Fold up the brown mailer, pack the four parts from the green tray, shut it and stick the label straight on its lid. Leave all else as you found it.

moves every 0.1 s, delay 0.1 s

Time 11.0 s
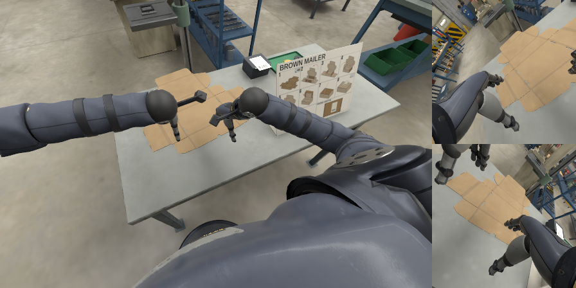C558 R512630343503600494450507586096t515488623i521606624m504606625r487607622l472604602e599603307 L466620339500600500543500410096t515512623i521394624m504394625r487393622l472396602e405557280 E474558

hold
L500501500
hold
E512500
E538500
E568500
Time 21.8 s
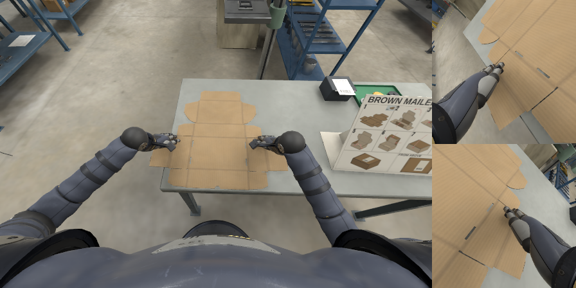C558 R555661325500598479501521598030t556604574i527644597m505654602r482645597l460623585e591629242 L450661328495598479479478405030t556396574i527356596m502346601r482355597l460377585e393613254 E500559

R498503485 L498503484m502508509
Rm500494507
hold
Rm499493507
Rm499495505 Lm502509509
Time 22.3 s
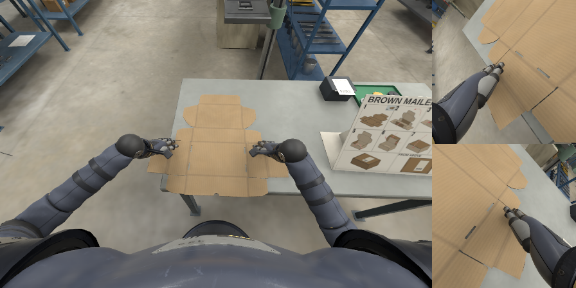C558 R554661321500598478500522598030t556604574i527644597m505654602r482645597l460623585e592629240 L449661324495598479479478405030t556396574i527356596m504346601r482355597l460377585e392612251 E500559

hold
Rm500494506 Lm502509509 B498500500
Rm500493507 B497500500
Lm502509510 B495500500
B494500500
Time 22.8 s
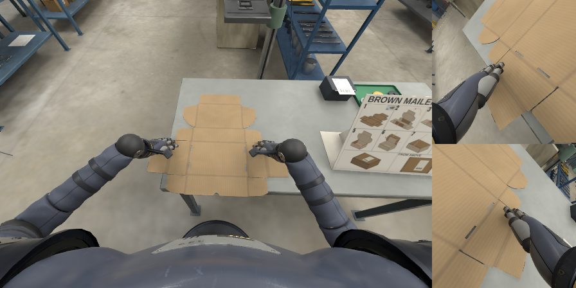C558 R554661321500598478500522598030t556604574i527644597m504654601r482645597l460623585e592629239 L449661324495598479479478405030t556396574i527356596m504346601r482355597l460377585e392612251 E500559

B493500500
B492500500
Lm501509509 B490500500
Rm500493508 B490500500
B490500500
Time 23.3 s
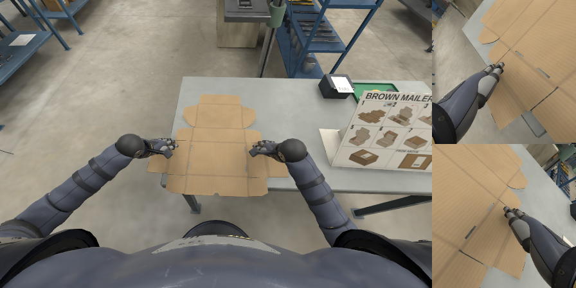C558 R554661321500598478500522598030t556604574i527644597m504654601r482645597l460623585e592629239 L449661324496598479479478405030t556396574i527356596m505346601r482355597l460377585e392612251 E500559

Lm501509510 B490500500
R500503498 B490500500
B491500500
Lm501511510 B491500500
Lm501511511 B492500500
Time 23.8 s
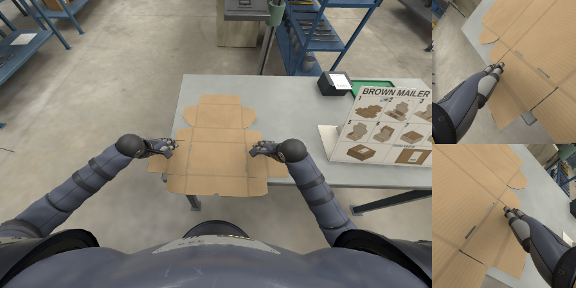C558 R554661321500598478500522598030t556604574i527644597m504654602r482645597l460623585e592629239 L449661324496598479479478405030t556396574i527356596m505346602r482355597l460377585e392612251 E500559

Rm499492508 Lm501510510 B494500500
Lm501509509 B495500500
B496500500
Lm501509509
B496500500
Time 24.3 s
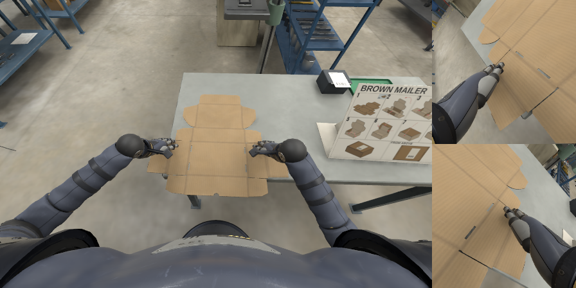C558 R554661321500598478500522598030t556604574i527644597m504653602r482645597l460623585e592629240 L449661324496598479479479405030t556396574i527356596m505347602r482355597l460377585e392612251 E500559

Rm500493507 B485500500
B473500501
Lm501511511 B469500501
Rm501491509 B476500500
B489500500
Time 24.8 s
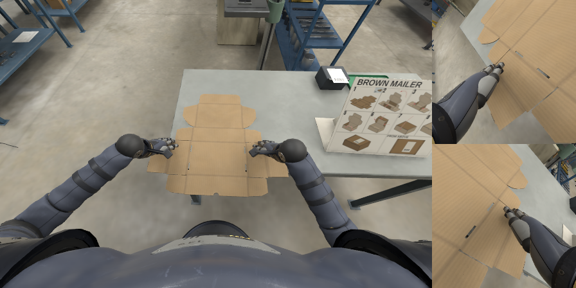C558 R554661321500598479500521598029t556604574i527644597m504652603r482645597l460623585e592629240 L449661324496598479479479405029t556396574i527356596m505348603r482355597l460377585e392612252 E500559

Rm501494506
Rm501494506
L499506499m500506506
Rm501498502 L499507498496500501500m499505504
Rm501498502 Lm499504503
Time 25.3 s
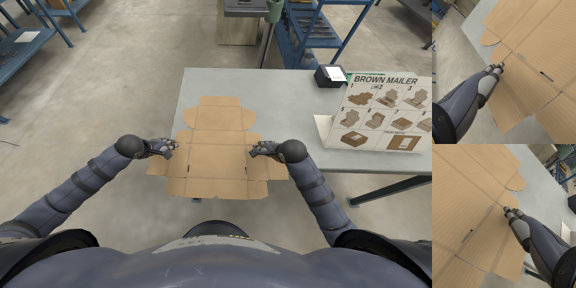C558 R554660321500598480501520598028t556604574i527644597m504648607r482645597l460623585e592629240 L449660324496598480479480404027t556396574i527356596m506351607r482355597l460377585e392612252 E500559

Rm501499501 Lm499503503
hold
Rm501500500 Lm498502502
Rm501501500 Lm498502502
R500498502500500500500m500501500 L500499503500500500500m498501501
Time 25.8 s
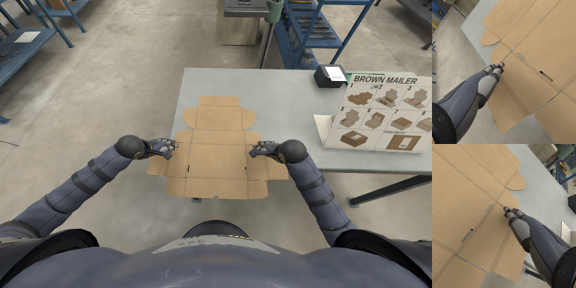C558 R554661321500598479501521598028t556604574i527644597m505649606r482645597l460623585e592629240 L449661324495598480479480404028t556396574i527356596m505351606r482355597l460377585e392612251 E500559

R498488500500499500500m500502499 L499490504500501500500
R494482496500497500500m500503497 L498486506500503499500m499497498
R488487487503493501500 L496490511502506497500m501496496
R480496478505489502500m500503496 L494497517504510496500m501496496
R473503470506485502500 L492504524507514494500
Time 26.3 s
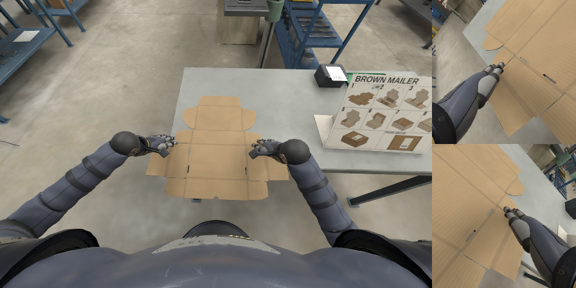C558 R551655317500598483495517598030t556604574i527644597m505653603r482645597l460623585e593629237 L449656326497599483474483405029t556396574i527356596m503349605r482355597l460377585e390610251 E500559

R467508465507482502500 L490509529509517492500
R464509462508481503500 L487512534510519491500
R464508462509481503500 L486513537511521490500
R470507468507484503500 L486513537512520491500
R477506474505487502500 L486512535511519491500
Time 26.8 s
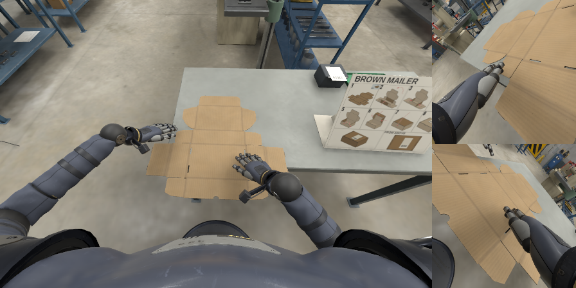C558 R532659298499600499460501592030t556604574i527644597m505654602r482645597l460623585e597625218 L443662345510600500440506420030t556396574i527356597m504347602r482355597l460377585e387605258 E500559

R483507480504490502500 L487512535511519491500
R487510485503492501500 L487512536511519491500
R492513491501495501500 L489512533510517492500
R496514496 L491511528509515494500
R499515498 L493511521507512496500
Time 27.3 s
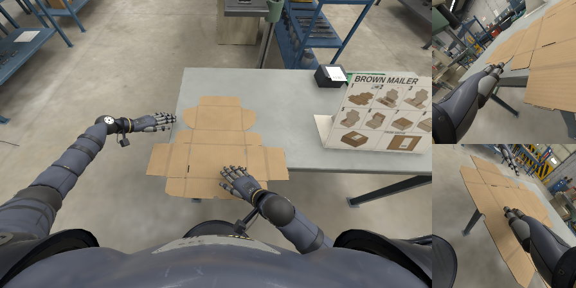C558 R524664290497600504447495585030t556604574i527644597m505654602r482645597l460623585e598623213 L437668364528595512420530448030t556396574i527356597m504347602r482355597l460377585e402609275 E500559

R500515499500500500500 L495512515505508497500
R500514500 L497513508503505498500
R501515500m499500500 L498513504
R501513500m500497503 L499510502
Rm500497503 L500505501500500501500
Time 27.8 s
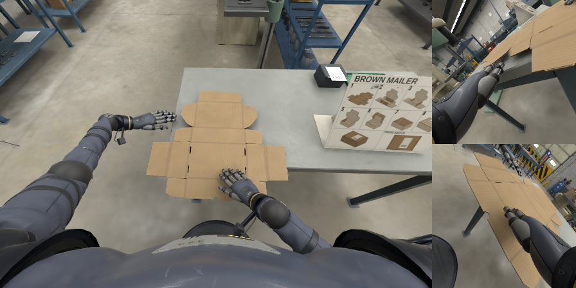C558 R524671290496600506447493584032t556604574i527644597m504657598r482646596l460623585e598622212 L435674371534593515416538460030t556396574i527356597m504347602r482355597l460377585e411607288 E500559

R500503500498500499500m500497503r500499502 L509502499
Rm499498501 L523500498500500500500
Rm499500498 L533499498
Rm499501497r500500499 L535500498
Rm499501497r500499500 L534501499e503507493
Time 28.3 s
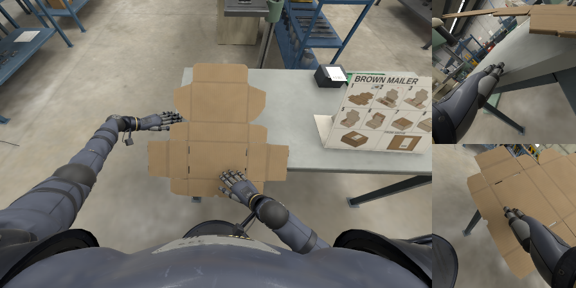C558 R524672289497600505447494584029t556604574i527644597m505651605r482645598l460623585e598622212 L446675370534593515416537460030t556396574i527356597m504347602r482355597l460377585e413611283 E500559

Rm499501496r500500499 L534501499
Rm499503495 L534500498
Rm499503494r500501500 L534500498
R501494502m499502495r500499501 L523499499
R501485504m498503494r500499501 L510500500
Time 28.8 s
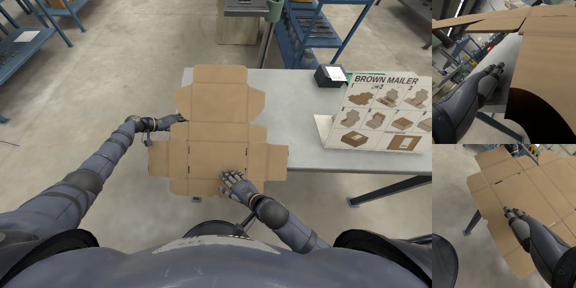C558 R524671289497600505446494584030t556604574i527644597m505654600r483646597l460623585e598622213 L464675369534593515416537460030t556396574i527356597m504347602r482355597l460377585e416614282 E500559

R502480512500501500500m499501499
R505479522502501501500m500502500r499500501 Lt499500500
R507482529503501502500m501498505r500501500
R508488532503502502500
R508497533502502502500m501497504 Lt501500500
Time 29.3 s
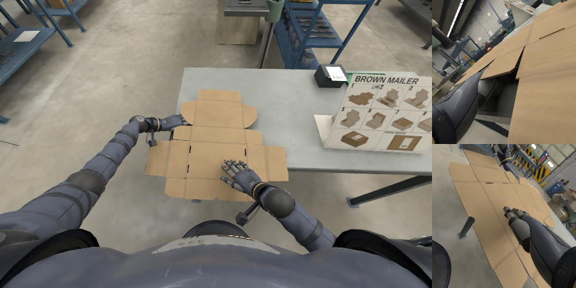C558 R526662300495600508448490585031t556604574i527644597m504655599r482645598l460623585e599624221 L465675369534593515416537460030t555396574i527356597m504347602r482355597l460377585e416615281 E500559

R507507532503501502500 Lt500500501
R505517524 Lt500500501
R503526513501501501500
R501527504
R500525500m499499502
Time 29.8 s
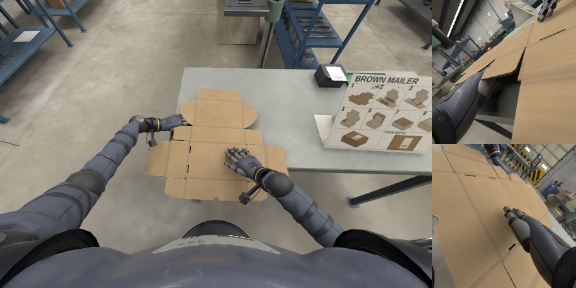C558 R529669313492599512450486585032t556604574i527644596m506656599r483645598l460623585e599625226 L465675369534593515416537460029t555396575i526357597m504347602r482355597l460377585e416615281 E500559

R501520499499500499500m498498503r500497503
R501514498i500497504r500497503 Lt500500499
Rm499494507r500497503
Rm499493508r500496504 Lt501500499
Ri501494507m499494508 Li501499499
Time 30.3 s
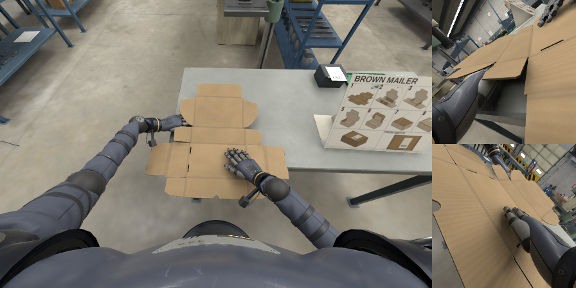C558 R529673313490598517450480585034t556604574i526647592m505659595r482648593l460623585e598625225 L465675369534593515416537460029t555396574i526357597m504347602r482355597l460377585e416615282 E500559

Ri501494507m499491511 L506495503505502501500t502500500
Ri501493508m499490512r501495506 L514490506510504501500
Rm499492510r501495506 L518486509512505502500t500500501
Ri502493508m500491511r501496505 L517481511512505504500
Ri502492509m500490511r502496505 L515475509510506504500t501500500
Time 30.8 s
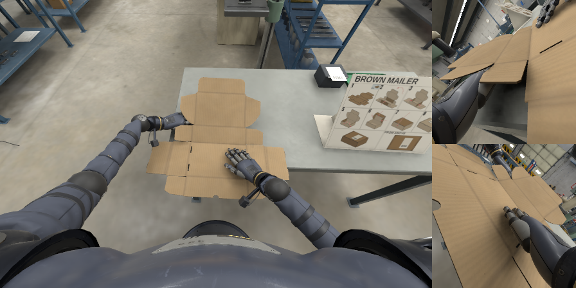C558 R529672314490598518451480585033t556604574i525646594m503657597r481647595l460623585e598625224 L470671372534591526414541470030t556396575i527356597m504347602r482355597l460377585e418615282 E500559

Rm500489512 L513469505507507504500
Ri503491510m501489513r502495506 L507464499503509503500i500500499e486487507
Rm502488513r503495506 L501460493499512502500t499499499
Ri503490510m501487514 L497460484497511502500t500499499i499500500
Rr501495505 L495465475495507504500
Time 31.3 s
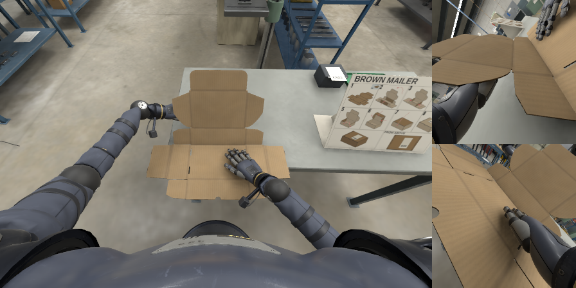C558 R529672314489598518451479585031t556604574i527643597m505655600r483645597l460623585e598625224 L473652372534590527408538489030t556396575i527356596m504347602r482355597l460377585e411609285 E500559

Ri501493507m499488512 L495470467494505505500t501500499
Rm499488512 L495473461492505504500t502501499
Rm499488512r501496505 L495480455490506504500t504501499
Ri501494506m499488512 L496488450487506503500t503501499
Ri501495505m499487512r501497504 L496497450486505503500e479491484
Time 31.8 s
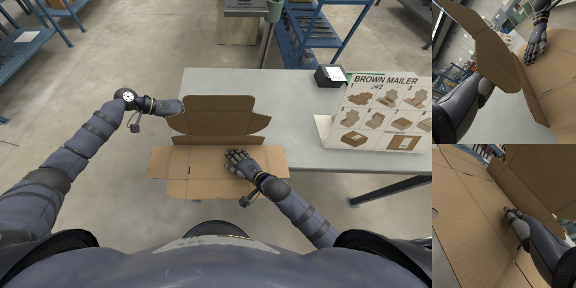C558 R528672314489598518451479584030t556604574i527642598m505654601r483644598l460623585e598625225 L470638350528595511404529494029t555396574i526356596m504347602r482355597l460377585e396604277 E500559

Rr500497504 L496505452487505503500
Ri500495505m498487513r500497503 L496511458488505503500t501500500
Ri500496505 L497515464489504503500t503501501
L498514475492503502500
Ri501496504 L499510485495502501500
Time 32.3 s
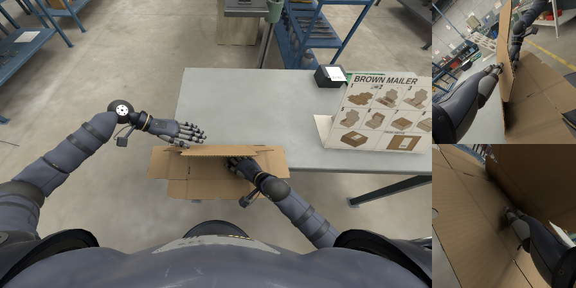C558 R528672314489598518451479584030t556604574i527642599m504654601r483644599l460623585e598625225 L468642325522597487403522495029t555395574i526356596m504347602r482355597l460377585e390602269 E500559

L500506493t503502501
Ri501496504r501498501 L500503499
Ri501497503r501499501 L501493517504499499500t502501500
Rr501499500 L503482539510497497500
Ri501497503m499487513r501499500 L505483559515495496500
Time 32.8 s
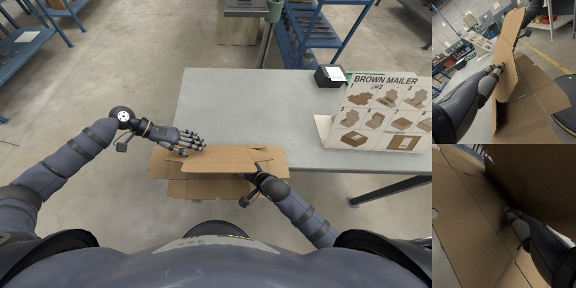C558 R529672314490598519451479584029t556604574i527642598m504654602r482644599l460623585e598625225 L469642327523597489403523496030t557397574i526356596m504347602r482355597l460377585e391602271 E500559

Ri500498502r500499499 L506492573518493495500t499500500
Rr500500498 L507508574518492494500
Rm499487513r500500498 L507523568515493494500e533511523
Rm499485514r501499499 L506535555512493495500t502501500
L505540542508491496500t500499500
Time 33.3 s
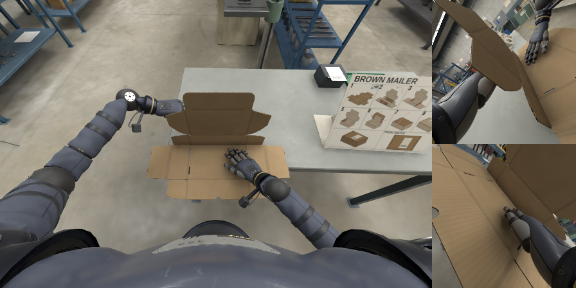C558 R528672314490598518451479584031t556604574i526643597m504655600r482645596l460623585e598625225 L472644364533592519407535492030t556397574i526356596m504347602r482355597l460377585e407607284 E500559

Ri501497503 L504542527506489498500
Rr500500499 L502539515505489499500
Rm499484515r500500501 L489529509503492499500
Rr500500502 L472517508502496500500
Ri501497504m499483516r500499503 L462509508500498501500
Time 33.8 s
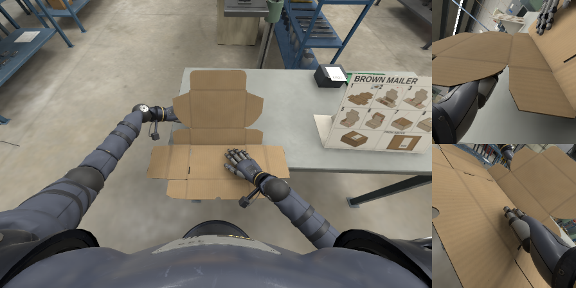C558 R528672314489598518450479584031t556604574i527643597m504655600r483645596l460623585e598625225 L470662376532589532410540480029t556396574i526356596m504347602r482355597l460377585e415613284 E500559

Rr499499502 L460506506497498500500
Rm500483516 L460503502494497499500
Rm500482516r500499502 L458499495490496499500
L460494482490497500500e471491487
Rm500482517 L465489468492499500500
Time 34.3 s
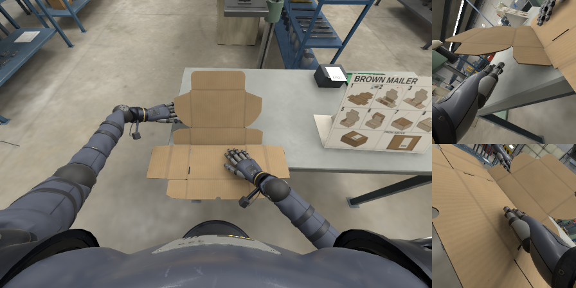C558 R528672314489598518450479584030t556604574i527643597m504654600r483645597l460623585e598625225 L447663375531592525412538472029t556396574i526356596m504347602r482355597l460377585e407608282 E500559

Rm500482517r499500501 L475486456494501501500
L485481451496503503500
Ri501498502m500481517 L500481450496505507500
L515482452496506511500
L531484458495506515500
